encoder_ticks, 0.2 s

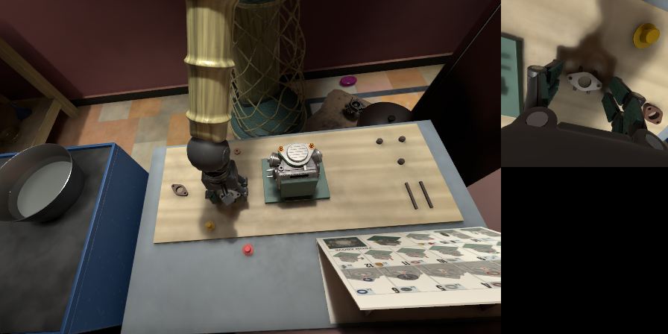R joints 114 2 -21 87 35 -34 158, 790 -429 39, 0 0 -100, -32 -95 0, 77. Torso joints 743. Camera 1079 -404 670, -48 9 -87, 36 93 -10
3349,2069,1804,3040,2447,1665,3841,77,743

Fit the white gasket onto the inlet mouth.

3344,2071,1806,3039,2449,1670,3839,77,743
